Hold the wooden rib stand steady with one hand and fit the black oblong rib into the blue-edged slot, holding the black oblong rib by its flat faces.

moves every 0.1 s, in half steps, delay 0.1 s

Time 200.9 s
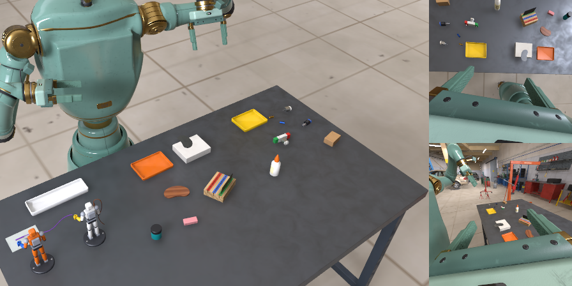C541 R412712546596506526527477406110e330769561 L510712622518590461411498455110e523706696

hold
R500504500e484498496 L500504500
R500518500e459500490 L500518498e504524491
R500536498e444510486 L500534498e508544485
R501550496e443518488 L500548498502500500500e508560483
R500556498502500500500e448522496 L500558498e508566485
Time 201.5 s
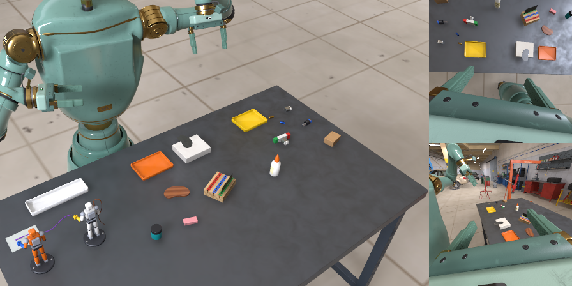C541 R412719546596506526527477406110e320771559 L510719621518591462411498455110e524714694

R500550502e462524495 L500550500e505560487
R500542502e473526491 L500542502e505554487
R500538502e476526488 L500538502e507552487
R500540502e474524488 L500540500e508554485
R498536501e475522486 L498536501e508550485
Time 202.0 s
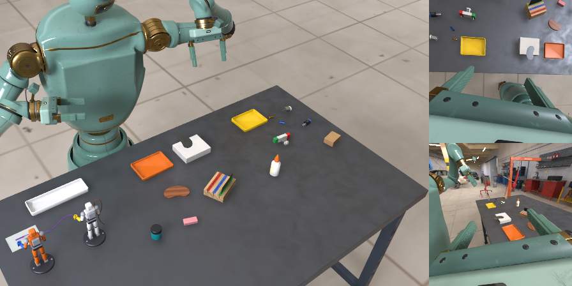C541 R412732546596507526526478406110e312777556 L511731621518591462411498455110e526729690

R497526503499500498500e478516480 L497526503498500500500e508540485
Re480500487 Le504522491
R499500504
hold
R500500502
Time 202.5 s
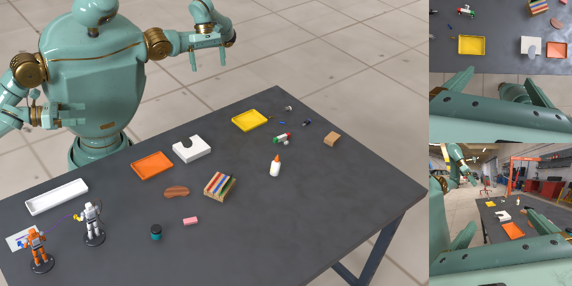C541 R412735547597506525526477406110e308779554 L510734622518590461411498455110e527734688

hold
R502500499 L500500498500500500488
R514500495501500504500 L505500489500506500500
R533500490502502509500 L513500472500512500489
R564500481506506516500 L526502443498520500500
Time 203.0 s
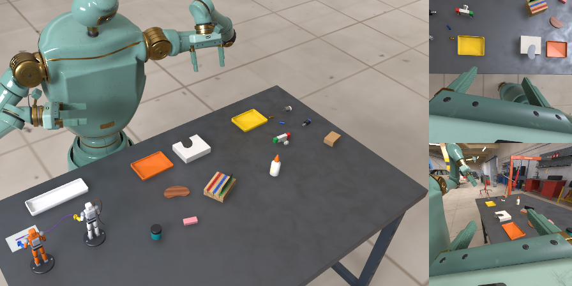C541 R415735545596508525527478406110e310777550 L511734619516590460409498458087e527733688

R589502472509510521500e568464414 L536502420497526497488
R602504469510514525500e591466413 L541504407495530497500
R606506470510516525500e605466422 L542506401492532498488
R607508472510520527500e611464434 L541508399490532500500
R607512474508520527500e614462445 L539508396488532499488
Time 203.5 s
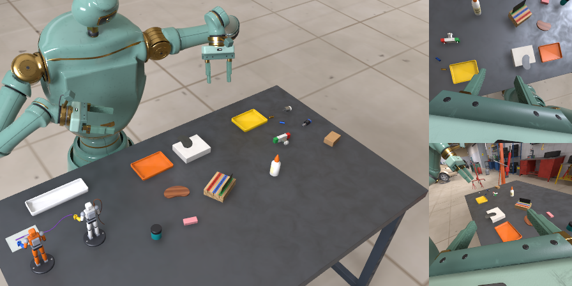C541 R442736538595527516519492402110e334768529 L522736595506589455401498484063e529721683

R607516476507522524500 L536512395485532501500
R605520476507524524500 L534514393484530500488
R606522478507526524500 L532518393481528502500
R603526482507526524500 L530520394479526501493
R601532483505528522500 L525526395479526503500e512486433
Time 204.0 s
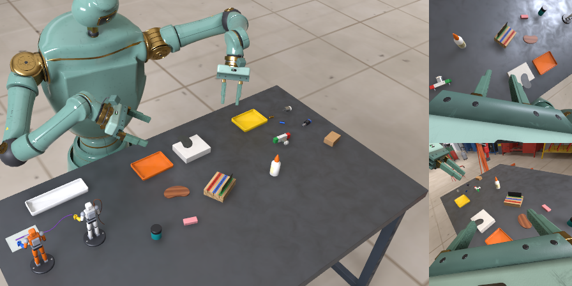C541 R470742533588547500500501400110e362758522 L530740567491583444401496510032e531707669

R598536485503528521500 L521528394477524503500
R598542487502530519500e594452510 L519536396476524505500
R594546488502530517500e586440510 L514538398476522505500
R590552487501532515500e580438517 L508544399474522504500
R586554486501532513500e580442527 L502548406475522502500
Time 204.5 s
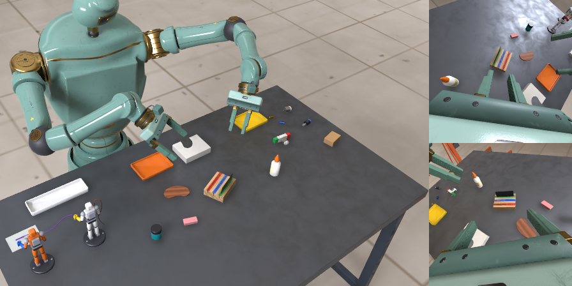C541 R495754529576562480474501404110e386744525 L535750540474570434405496532032e534709648

R573554487501528506500e571456531 L497552419479518503500e498532423
R558550489500524502500e556472532 L495548437483516502500e493522435
R537536492498516500500e539484526 L492534457487512501500e495516453
R521524497498510500500e525494516 L493520476492506500500
R508510500 L497508489
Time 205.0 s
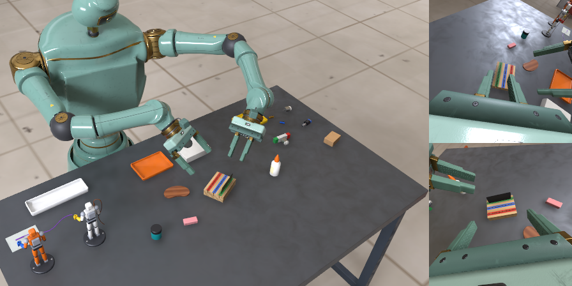C541 R508764526569564467457500410110e399737532 L534760526464561429410499544032e533714634

R504504501500502500500 L497504495498500500500
L498498500
hold
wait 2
R498498501 L498496501
hold
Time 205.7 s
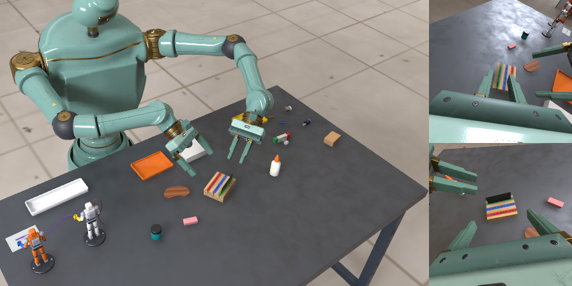C541 R509766526568564466456499410110e400737533 L534761525464560429410500545032e533715632

hold
hold
R509520498e507502506 L493520494500502500494e498502489
R518542492e515504514 L486540488e495506480
R530558487e523506522 L482556479500502500500e493512469
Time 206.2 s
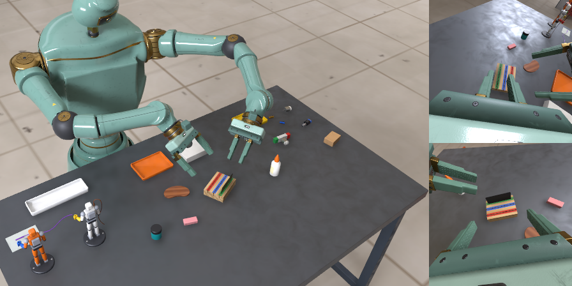C541 R510768526568564466455499410110e402738534 L533763524464560429411500545026e533716630

R534560486e532506528 L482560473e489514460
R534554486e533508533 L482558473e489518460
R530544487e531512534 L485546476e490520467
R521530491 L490530483
R512518495 L492518490
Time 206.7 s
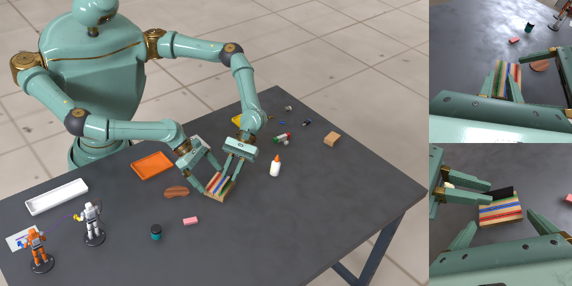C541 R519782521568565466455500410110e409740542 L529777517463560429411499546026e530720622

L495508497
hold
R500498502
R500498502500502500460
R500500502500502500460
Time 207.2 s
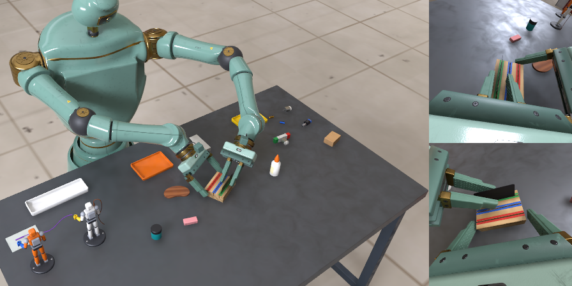C541 R520784521568564466455499410110e410741543 L528779516463560429411500546026e530721621

R500498500500500500460 L500498500500502500500
R500498500500498500490
R500498500500500500490
R498498501500500500490
hold
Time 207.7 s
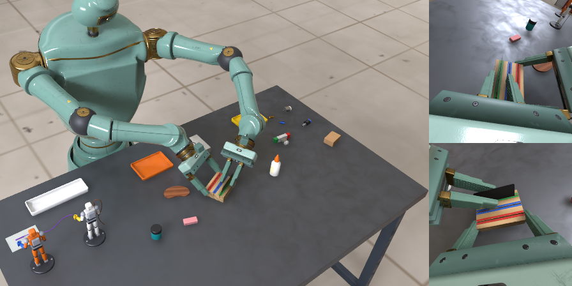C541 R520784521568564465455500411096e410741543 L528779516463560430411499547026e530721621

hold
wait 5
R500496502
hold
hold
hold
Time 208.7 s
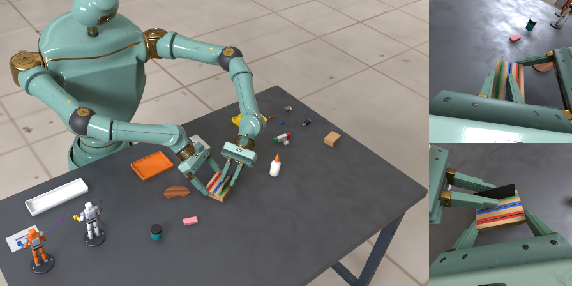C541 R520784521568565466455500411096e410741543 L528779516463560430411499546026e530721621

L500496502500498500500
L500496502501498502474
hold
L500498502502500500500
hold
hold
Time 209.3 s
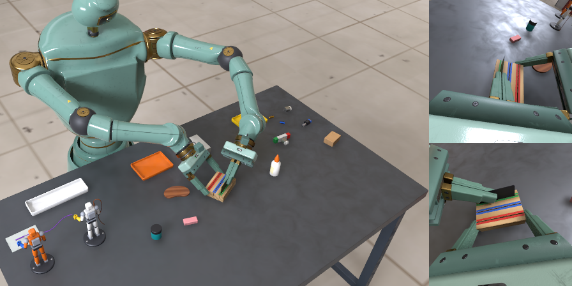C541 R520784521568565466455500411096e410741543 L528779516463561430411498546000e530721621

L498492500
L498484500
L498476501
L500474502
L498476501502500499500
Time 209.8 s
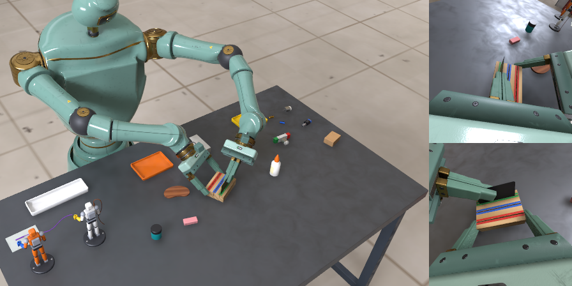C541 R520784521568565466455500411096e410741543 L528775516463561430411498546000e530718621

L493482504
L482486508505500497500
L476492513505500497500
L477496511
L484502508502500499500
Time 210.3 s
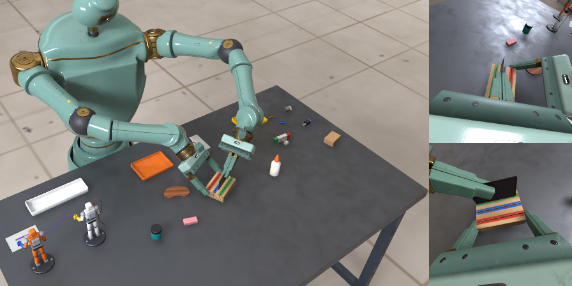C541 R520784521568565466455500411096e410741543 L525772518464564432411498545000e529713623

L490504506
L495504503
hold
L500500500
hold
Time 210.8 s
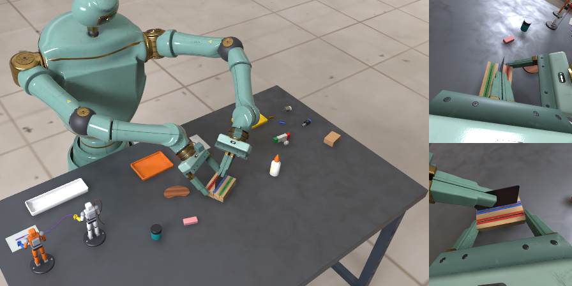C541 R520784521568565466455500411096e410741543 L523773519464565432411498545000e529713623

hold
L500502502
L500506502
L500508502
L500510502
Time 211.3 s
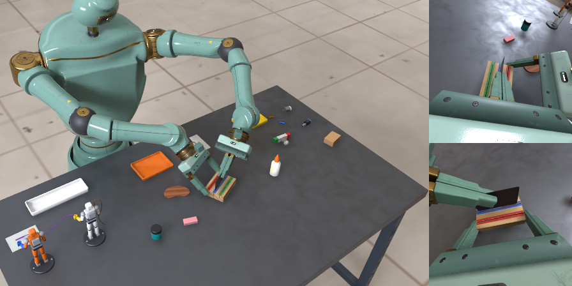C541 R520784521568565466455500411096e410741543 L523775519464565432411498545000e530714623

L500512502
L500512502498500501500
L500512500493500502500
L500512502493500504500
L500508502
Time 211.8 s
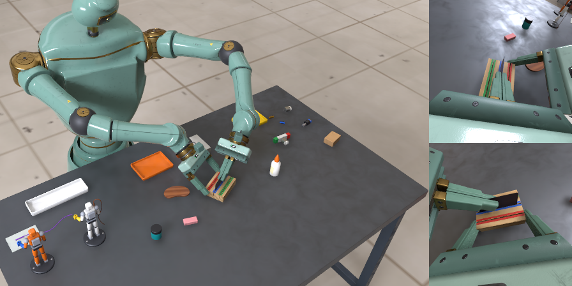C541 R520784521568565466455500411096e410741543 L524778519463562430411498545000e531718623

L498504501498500501500
hold
hold
hold
R500498502500500500514 L498498500500500500526
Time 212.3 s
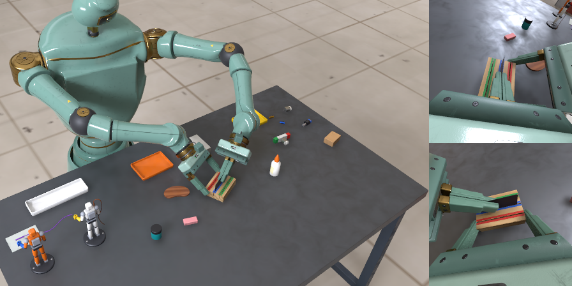C541 R520784521568565466455500411096e410741543 L523779519463561430411498545000e531719624

hold
hold
L500500502
R493492502 L502494507
R484480506 L506482516
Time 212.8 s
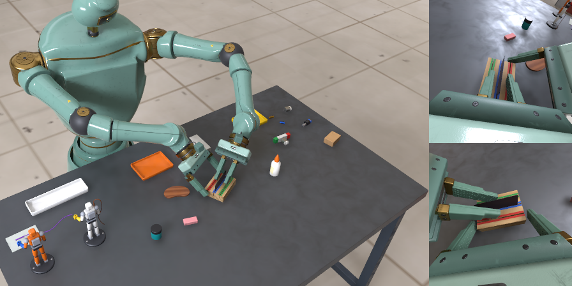C541 R520783521568565466455500411110e410740543 L524779519463561430411498545026e531719624

R472460514 L514460528
R458436521 L523436543
R451416525 L525418551
R453406526 L523410551
R462412522500500500500 L521414542
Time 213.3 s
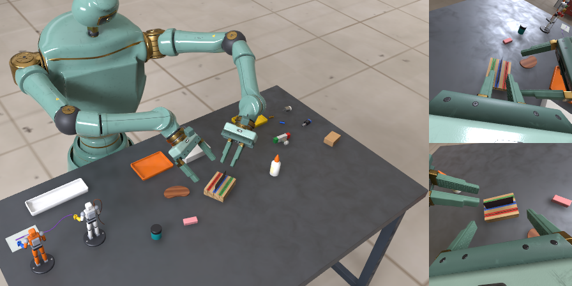C541 R509766526568564465455500411110e400730532 L529762530463561430411498545026e533709636

R472430516 L516430528
R483454510 L508456516
L502480507
hold
hold
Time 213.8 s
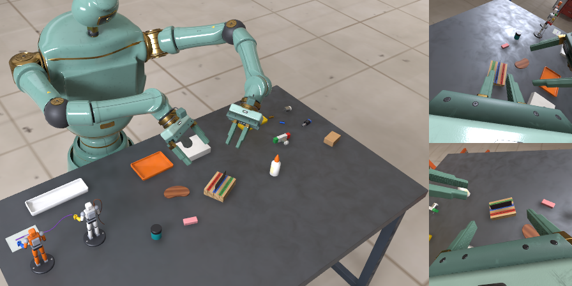C541 R505756528568564465455500411110e397723530 L531752534463561430411498545026e532705641

hold
hold
hold
hold
hold
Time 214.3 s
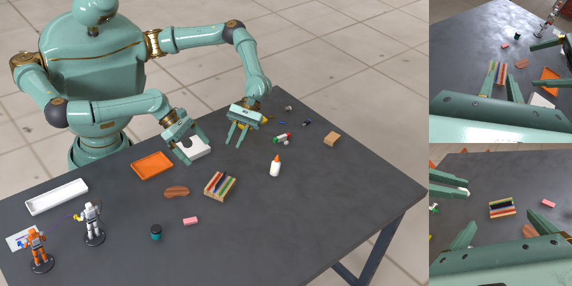C541 R506756528568565465455500411110e397723530 L531752534463561430411498545026e532705641

hold
hold
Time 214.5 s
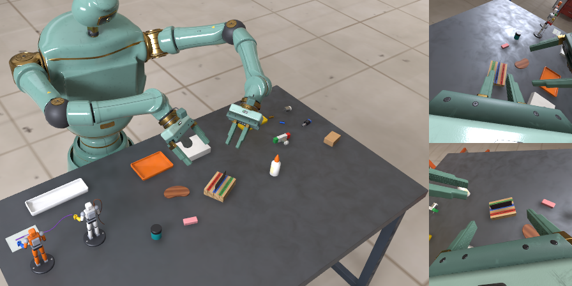C541 R506756528568565465455499411110e397723530 L531752534463561430411498545026e532705641

hold
hold
L500498502
done
